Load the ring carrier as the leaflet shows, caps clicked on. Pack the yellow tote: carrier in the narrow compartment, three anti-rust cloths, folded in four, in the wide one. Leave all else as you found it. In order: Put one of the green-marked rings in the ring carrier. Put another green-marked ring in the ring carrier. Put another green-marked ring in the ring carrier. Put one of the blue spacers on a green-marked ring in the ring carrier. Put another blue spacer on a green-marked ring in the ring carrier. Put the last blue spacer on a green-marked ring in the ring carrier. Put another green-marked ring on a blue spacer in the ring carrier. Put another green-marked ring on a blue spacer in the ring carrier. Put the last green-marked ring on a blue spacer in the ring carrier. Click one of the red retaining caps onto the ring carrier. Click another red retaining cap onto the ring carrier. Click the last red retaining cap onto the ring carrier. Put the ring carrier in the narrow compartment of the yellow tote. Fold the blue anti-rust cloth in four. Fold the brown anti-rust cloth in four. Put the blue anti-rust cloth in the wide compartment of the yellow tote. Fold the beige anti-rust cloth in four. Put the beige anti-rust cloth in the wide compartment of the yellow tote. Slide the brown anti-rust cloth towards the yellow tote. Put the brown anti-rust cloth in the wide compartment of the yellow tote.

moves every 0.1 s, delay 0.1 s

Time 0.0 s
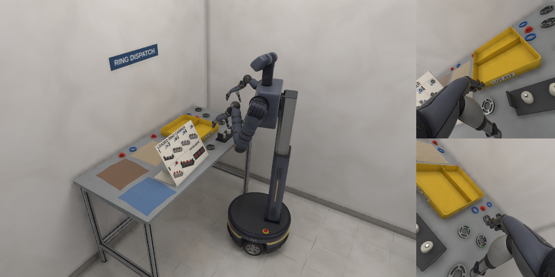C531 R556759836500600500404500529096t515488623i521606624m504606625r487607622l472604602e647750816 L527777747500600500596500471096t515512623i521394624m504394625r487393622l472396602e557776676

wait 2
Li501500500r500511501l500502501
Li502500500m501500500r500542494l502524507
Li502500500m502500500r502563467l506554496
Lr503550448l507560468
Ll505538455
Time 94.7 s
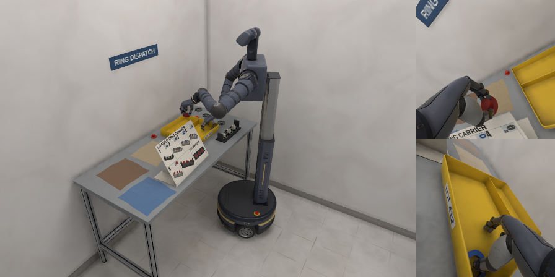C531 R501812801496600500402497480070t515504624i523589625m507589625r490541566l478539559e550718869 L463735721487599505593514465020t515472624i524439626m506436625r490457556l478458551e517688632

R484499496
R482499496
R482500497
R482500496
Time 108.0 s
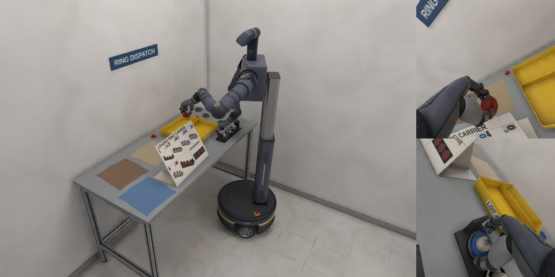C531 R532807769500600500400500496062t515508624i524585626m506585625r490541564l478540558e555738849 L463735721487599505593514465020t515472624i524439626m506436625r490457556l478458551e517688632

R500489500r500499501
R499479502l501499501
R499469504
R492470515500502500500e495488515
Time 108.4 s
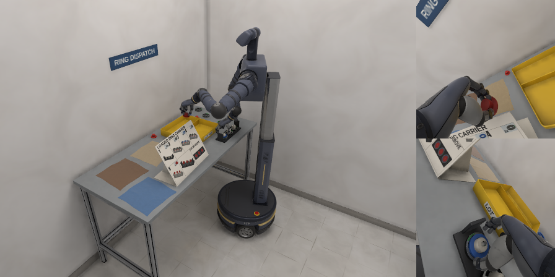C531 R532802769500600500400500496066t515506624i524587626m506587625r490540566l478539559e555737850 L463735721487599505593514465020t515472624i524439626m506436625r490457556l478458551e517688632

R483480529500505500500e495481525
R477490541500506500500e499475531
R475497545500506499500e502473532
R474499545500507500500e503472530
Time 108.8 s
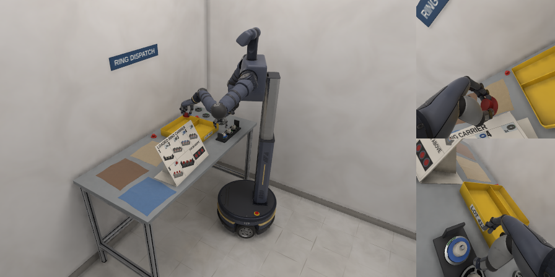C531 R526793780500600500400500502066t515506624i524587626m506587625r490540566l479539560e554730860 L463735721487599505593514465020t515472624i524439626m506436625r490457556l478458551e517688632

R475500545500507500500
R475500545500506500500
R475500545500506500500
R475499545500506500500
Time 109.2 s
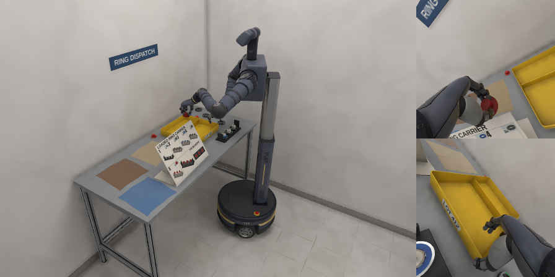C531 R514793800500600500401500512066t515506624i524587626m506587625r490540566l479539560e556718872 L463735721487599505593514465020t515472624i524439626m506436625r490457556l478458551e517688632

R474500545501506500500e503476516
R474500545501506500500e502477514
R475500545500507500500e504479512
R475499545500507500500e504482510
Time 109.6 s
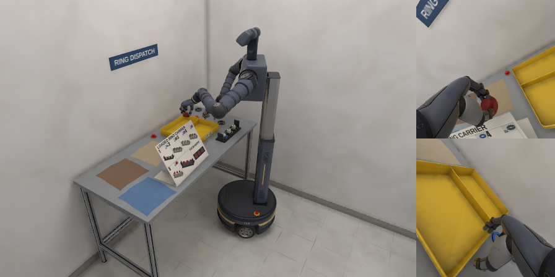C531 R503793819501600500402500520066t515506624i524587626m506587625r490540566l479539560e558707879 L463735721487599505593514465020t515472624i524439626m506436625r490457556l478458551e517688632

R475499544500506501500e503484508
R475503544500506500500
R476507543500507500500
R482516533500507500500
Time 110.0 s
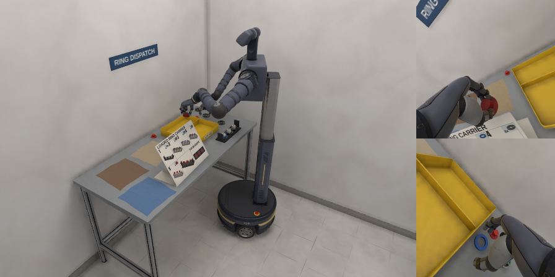C531 R492793838501600500405501530066t515506624i524587626m506587625r490540566l479539560e559700883 L463735721487599505593514465020t515472624i524439626m506436625r490457556l478458551e517688632

R490528517501506500500
R497530505501504500500
R500523500500503501500
R500512500500502501500
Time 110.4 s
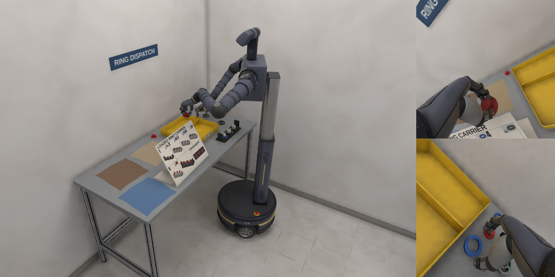C531 R487803847501600500407501538066t515506624i524587626m506587625r490540566l479539560e557705880 L463735721487599505593514465020t515472624i524439626m506436625r490457556l478458551e517688632

R501505500 Lt499488497i499505499
hold
hold
hold
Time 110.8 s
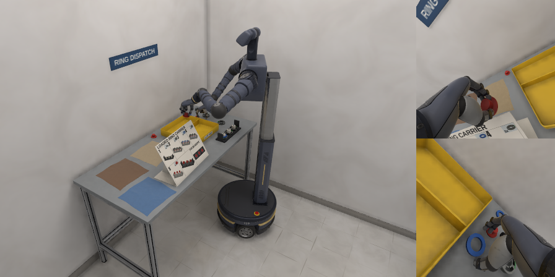C531 R487806847500600500408500540066t515506624i524587626m506587625r490540566l479539560e557707879 L463735721487599505593514465020t515472624i524439626m506436625r490457556l478458551e517688632

R500504499
R499508499
R499510499
R500510500e496504497
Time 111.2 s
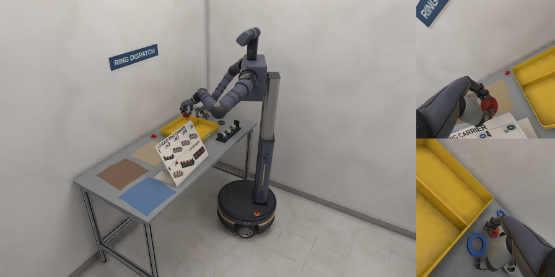C531 R487808847500600500408500539066t515506624i524587626m506587625r490540566l479539560e556708878 L463735721487599505593514465020t514472624i524439626m506435625r490457556l478458551e517688632

R501510500
R500509500 Lt501488497i499505498
R500507500
hold
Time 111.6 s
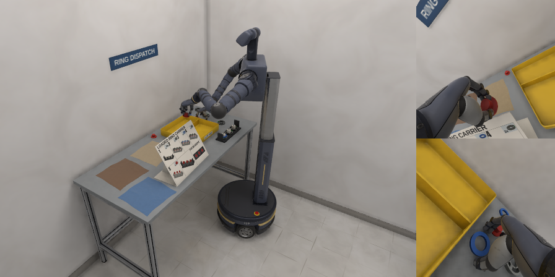C531 R487812847500600500408500539066t515506624i524587626m506587625r490540566l479539560e555710877 L463735721487599505593514465020t514472624i524439626m506435625r490457556l478458551e517688632

R501501500
hold
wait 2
R500502500m501500500
R500504500
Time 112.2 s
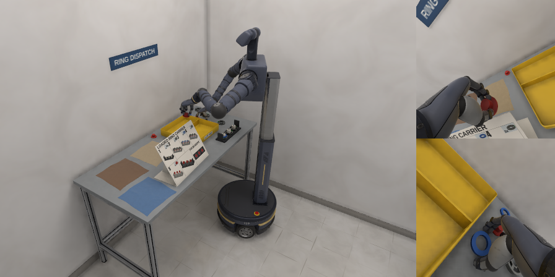C531 R487813847500600500408500539066t515506624i524587626m506587625r490540566l479539560e555711877 L463735721487599505593514465020t515472624i524439626m506436625r490457556l478458551e517688632

R500505499
Lt502488497
hold
Rt501500500
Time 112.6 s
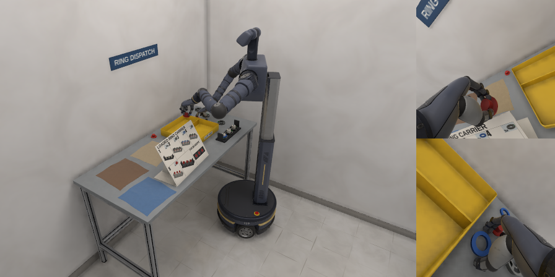C531 R487813847500600500408500540066t514506624i524587626m506587625r490540566l479539560e555711876 L463735721487599505593514465020t515472624i524439626m506436625r490457556l478458551e517688632

hold
hold
Rt501509500i500493499m500492500
Rt501513500i500489500m500488500
R501504499i500488500
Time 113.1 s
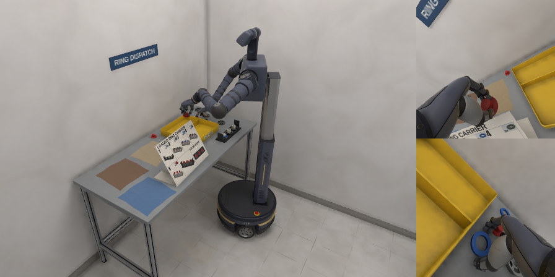C531 R487813847500600500408500540061t514507624i524583625m507584625r490540566l479539560e555711876 L463735721487599505593514465020t515472625i524439626m506436625r490457556l478458551e517688632

R501504500t501512500i500495500
Rt500501500i500499500m500499500
Rt501507499i499497499m500497499r500500499l500501499
Rt501513499i499494499m500494499r500500497l500500497
R501504500t501515499i499493500m500493499l501500497
Rt501516499i499492500m500492499r500500497l501500497
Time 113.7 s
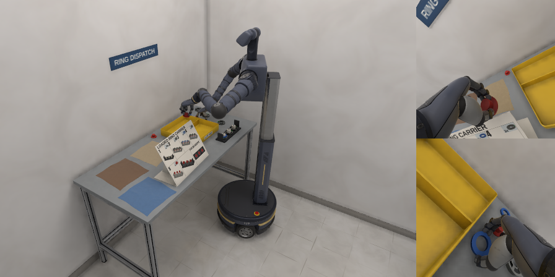C531 R486813847500600500408500540052t515511624i524579625m506578625r490540565l479539559e555711876 L463735721487599505593514465020t515472625i524439626m506436625r490457556l478458551e517688632

Rt501516498r500500497l501501497
Rr500500497
hold
Rr500500497l500500498
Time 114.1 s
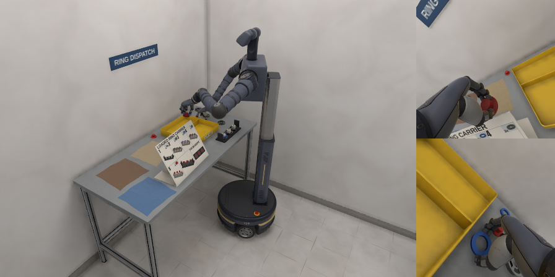C531 R486813847500600500408500540050t515512624i524578626m506577625r490540561l479540555e555711876 L463735721487599505593514465020t515472625i524439626m506436625r490457556l478458551e517688632

hold
R501503500
R501501500r500501498l500501498
R501499500
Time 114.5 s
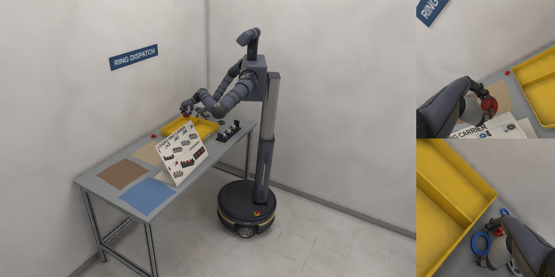C531 R486813847500600500408500539050t515512624i524578626m507577625r490540558l479540553e555711876 L463735721487599505593514465020t515472625i524439626m506436625r490457556l478458551e517688632

R501497500
R500495500t500515498r499501499l500501499
R500495500
hold
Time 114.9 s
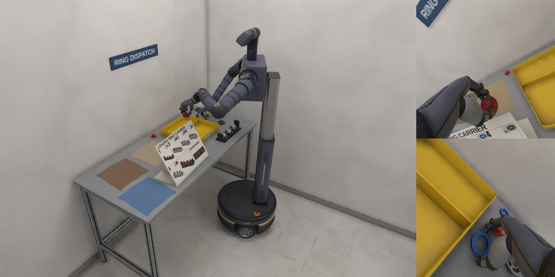C531 R487812847500600500408500539050t515512624i524578626m507577625r490541556l478541551e555710877 L463735721487599505593514465020t515472625i524439626m506436625r490457556l478458551e517688632

Ri500492499r500502500
hold
hold
R500495500
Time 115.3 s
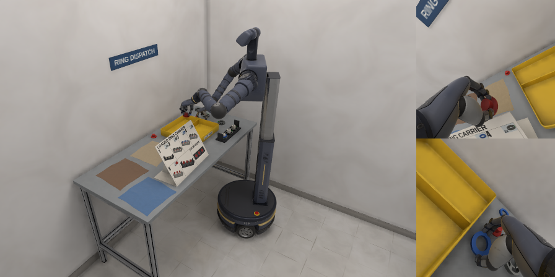C531 R487811847500600500408500539050t514512624i524578626m507577625r490543556l478542551e555710877 L463735721487599505593514465020t515472625i524439626m506436625r490457556l478458551e517688632

R500488500t501514499i499493499
R500479500
R501473499t501513499
R505469495500498500500i499494499m499494498
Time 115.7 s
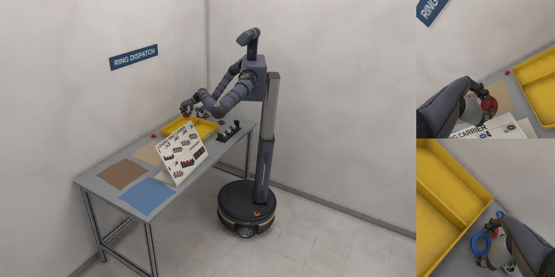C531 R487805847500600500408500540050t514512624i524578626m507577625r490543556l478542551e556707879 L463735721487599505593514465020t515472625i524439626m506436625r490457556l478458551e517688632

R511469488500497500500
R521480478500495500500e507490506
R530493469500494500500e506498502
R534500465500493500500
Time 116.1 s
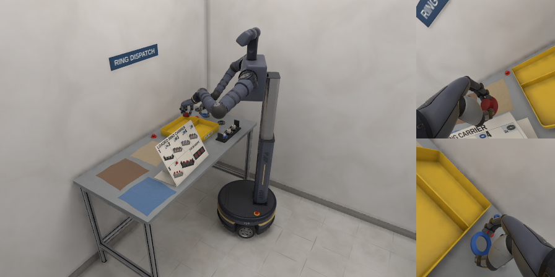C531 R493795840500600500406500534050t514512624i524578625m506577625r490543556l478542551e560701883 L463735721487599505593514465020t515472625i524439626m506436625r490457556l478458551e517688632

R534501464500492500500
R534501464500492500500
R534501465500493500500
R534501465500493500500
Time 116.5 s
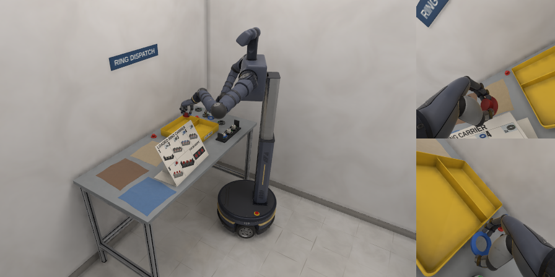C531 R508795825500600501403499524050t514512624i524578625m506577625r490543556l478542551e563704882 L463735721487599505593514465020t515472625i524439626m506436625r490457556l478458551e517688632

R533500465500492500500e501514493
R534500465500492499500
R533500465499493499500
R534501465499493500500
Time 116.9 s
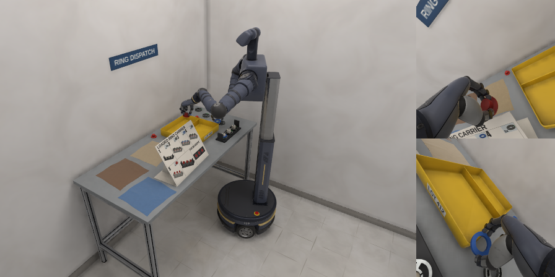C531 R523795810500600500401500513050t514512624i524578625m506577625r490543556l478542551e564711879 L463735721487599505593514465020t515472625i524439626m506436625r490457556l478458551e517688632

R534501465500492500500
R533501466500492500500e502522484
R530500468500493500500e501521483
R525502473500494500500e503518484
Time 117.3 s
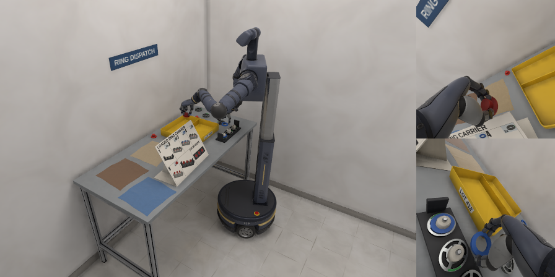C531 R537795795500600500400500502050t514512624i524578625m506577625r490543556l478542551e566720873 L463735721487599505593514465020t515472625i524439626m506436625r490457556l478458551e517688632

R520504479500496500500e504515487
R512508488
R504510496500499500500
R500507500
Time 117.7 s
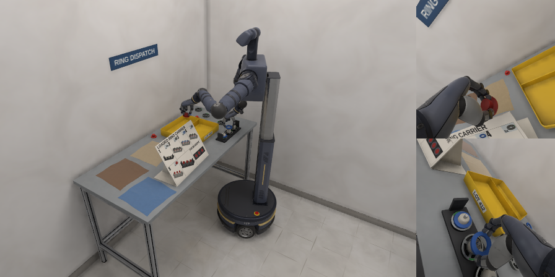C531 R544797788499600501400499497050t514512624i524578625m506577625r490543556l478542551e568727867 L463735721487599505593514465020t515472625i524439626m506436625r490457556l478458551e517688632

hold
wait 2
R500500500
R500502500
R500505501
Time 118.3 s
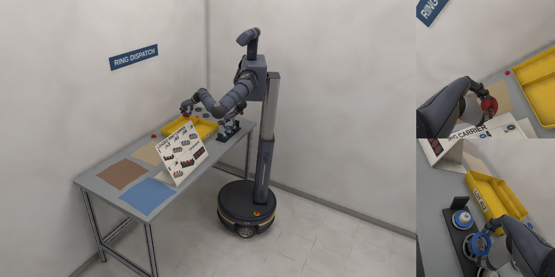C531 R544798788499600500400499496050t514512624i524578625m506577625r490543556l478542551e568727867 L463735721487599505593514465020t515472625i524439626m506436625r490457556l478458551e517688632

R499506500
R499505499
R500505500
R500505500
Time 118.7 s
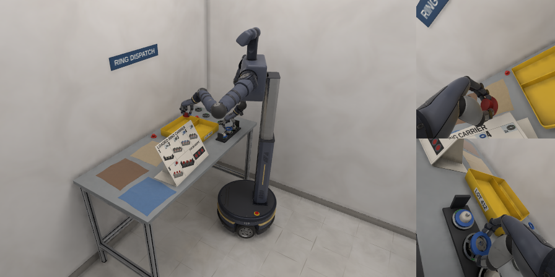C531 R544801788499600500400499496050t514512624i524578625m506577625r490543556l478542551e568728866 L463735721487599505593514465020t515472625i524439626m506436625r490457556l478458551e517688632

R500505500
R500505500 Lt500487497m500506498
R500505500
R500505500
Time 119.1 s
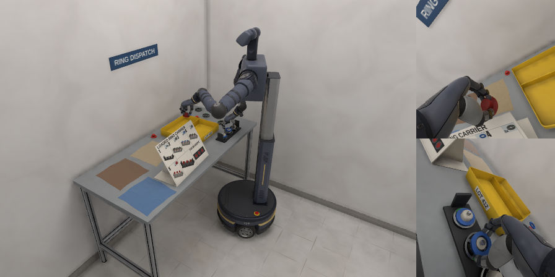C531 R544803788499600500400499496050t514512624i524578625m506577625r490543556l478542551e568728865 L463735721487599505593514465020t515472625i524439626m506436625r490457556l478458551e517688632

R501505500
R501505500
R500505500
R500505500
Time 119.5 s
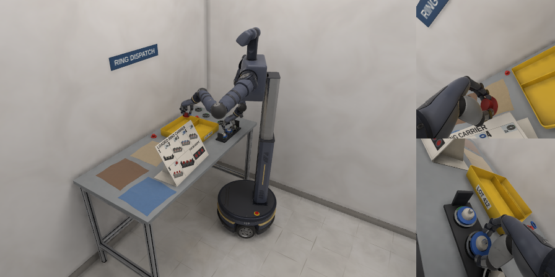C531 R544805788499600500400499496050t514512624i524578625m506577625r490543556l478542551e568729865 L463735721487599505593514465020t515472625i524439626m506435625r490457556l478458551e517688632

R500505500
R500505500
R500504500
R500500500
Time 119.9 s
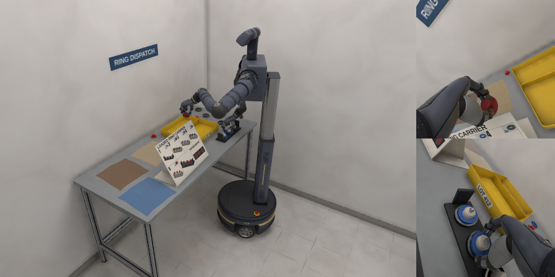C531 R544807788499600500400499496050t514512624i524577625m506577625r490543556l478542551e568729864 L463735721487599505593514465020t515472625i524439626m506435625r490457556l478458551e517688632

Rt500513499m501495500
hold
hold
hold
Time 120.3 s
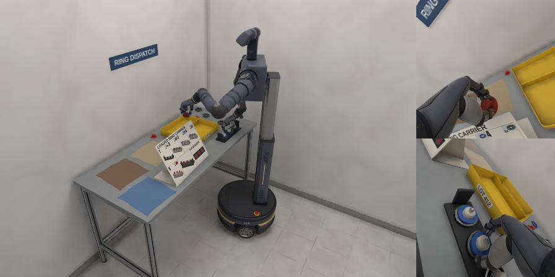C531 R544807788499600500400499496050t514512624i524578625m506577625r490543556l478542551e568729864 L463735721487599505593514465020t515472625i524439626m506435625r490457556l478458551e517688632

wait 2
Rt500506500i500497500m500497500
R501500500t500499500i500501500m500501500
Rt500498500i500502500m500502500
Rt500498500i500503500m500503500
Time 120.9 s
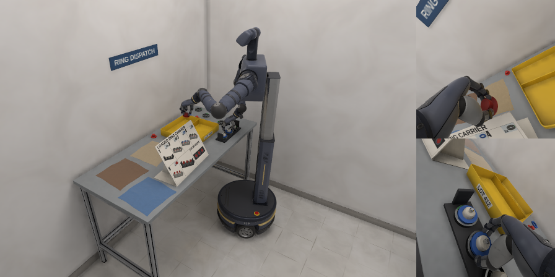C531 R544807788499600500400499496052t514511624i524578625m507577626r490543556l478542551e568729864 L463735721487599505593514465020t515472625i524439626m506435625r490457556l478458551e517688632

Rt500497500i500504500m500504500
Rt501496500i500505500m500508500r500499502l500499502
Rt501499500m500508500r500498504l500499503
Rm500505500r500498507l501498506 Lt502487497
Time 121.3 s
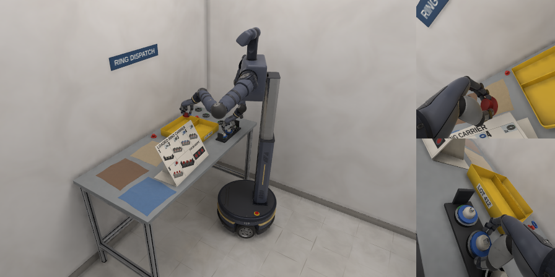C531 R544807788499600500400499496060t514507624i524583625m507582626r490543557l478541551e568729864 L463735721487599505593514465020t515472625i524439626m506435625r490457556l478458551e517688632

Rm499500500l500500504
Rm500498500l500500502
Rr500500502l500500502
Rr500500502
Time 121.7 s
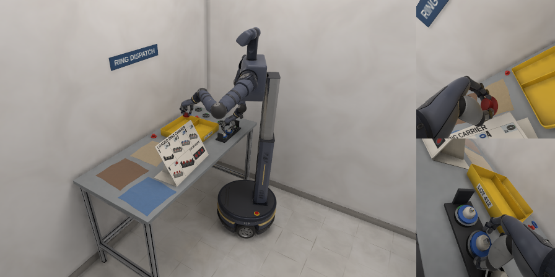C531 R544807788499600500400499496062t514508624i524585625m506586626r490541564l478540556e568729864 L463735721487599505593514465020t516472625i524438626m506436625r490457556l478458551e517688632

Ri500502500m500501500
R500496500t500498500i500503500m500503500l500500501
R500489500r500499501l500500501
R498478502
R496467504
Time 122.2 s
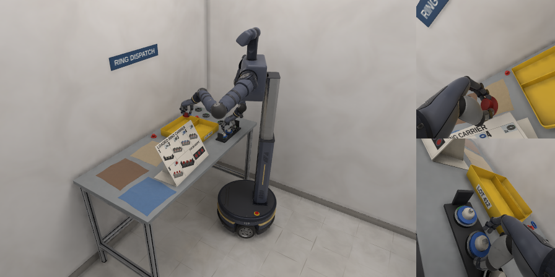C531 R544805788499600500400500496066t514507624i524587625m507588626r490541566l478540558e568729865 L463735721487599505593514465020t516472625i524438626m506436625r490457556l478458551e517688632

R487470513500504499500l501499501
R475481526500509499500e493480517
R466491534500512500500e492477518
R463497537500512500500e494477517
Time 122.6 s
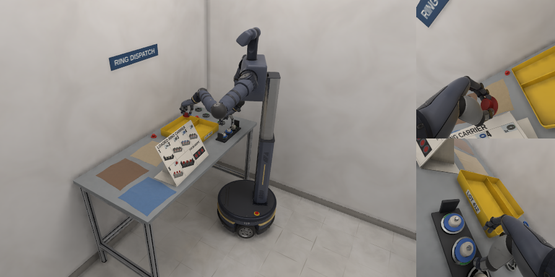C531 R538793794500600500400500503067t514506624i524587625m507588626r490540566l479539560e567722871 L463735721487599505593514465020t516472625i524438626m506436625r490457556l478458551e517688632

R463500538500512500500e495479515
R463500538500512500500e495481513
R464500538500512500500e495482511 Lt500487496
R464500538500512500500e495484509
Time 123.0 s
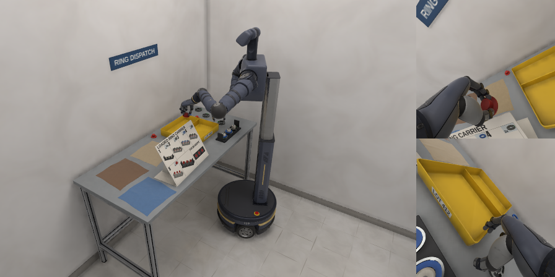C531 R522793810501600500402501520067t514506624i524587625m507588626r490540566l479539560e565713877 L463735721487599505593514465020t516472625i524438626m506436625r490457556l478458551e517688632

R463500538500512500500e495486507
R463500538500512500500e494488505
R463500538500512501500e493491503
R463500537500512501500e492493502
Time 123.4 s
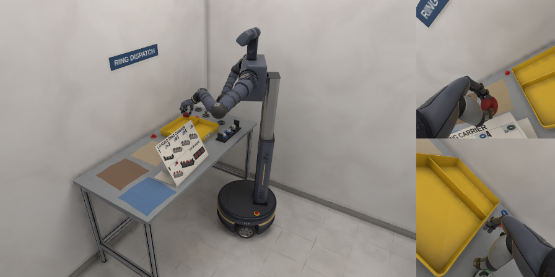C531 R506793826501600500407501538067t514506624i524587625m507588626r490540566l479539560e563707881 L463735721487599505593514465020t515472624i524438626m506435626r490457556l478458551e517688632

R464499537501512500500
R464499538501512500500
R464500538500512500500
R463500538500512500500
